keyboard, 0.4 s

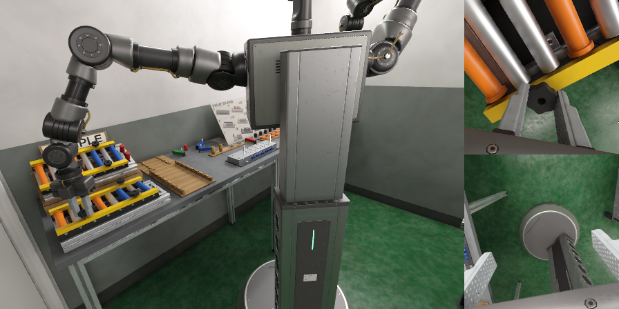R 502 102 1094, 0 100 0, 79 0 -61, 110. L -514 423 629, 0 100 0, 100 0 0, 29. Base. Camera 525, -3 38 93, 100 7 0

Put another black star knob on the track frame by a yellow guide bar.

L> q41 z10
